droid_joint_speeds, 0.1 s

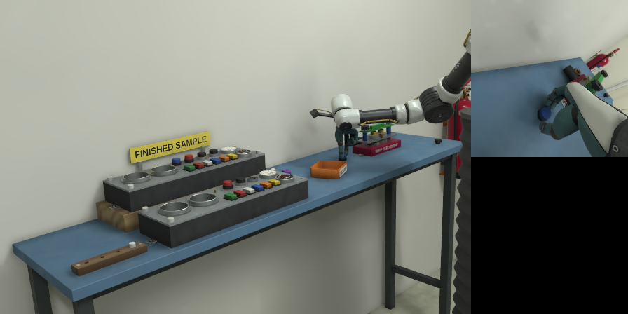R joints 8 39 76 2 -98 105, 336 -607 25, 0 0 -100, -43 -90 0, 35, tips 15 21 125, 24 71 125, 7 71 126, -10 40 66, -21 39 59. Torso joints 442. Base. Camera 898 1333 535, -8 -97 -24, -99 10 -6

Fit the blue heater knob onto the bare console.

[0.02, -0.03, -0.06, -0.03, 0.04, -0.01, 0.63, 0.000, 0.000, 0.000, 0.000, 0.000, 0.000, 0.000, 0.000, 0.000, 0.000, 0.000, 0.000, 0.000, 0.000, 0.000, 0.000, 0.000, 0.000, 0.00]
